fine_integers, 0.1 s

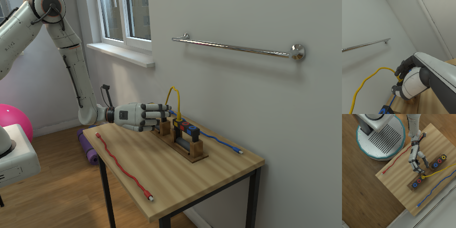R 667 -91 156, 96 -14 -24, -7 -96 25, 35, tips 21 38 177, 34 94 178, 9 95 178, -14 57 93, -30 56 84. Base. Camera 113 -888 550, 55 74 -39, 79 -61 -4
66743,-9093,15570,22877,1422,17629,3500,2135,3831,17669,3380,9439,17836,904,9483,17762,-1375,5714,9327,-3041,5574,8403,0,0,0

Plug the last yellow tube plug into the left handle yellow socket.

68659,-4304,16533,23366,3421,15038,3420,2136,3882,17673,3387,9454,17841,908,9468,17762,-1380,5697,9354,-2962,5505,8485,-2,-1,0
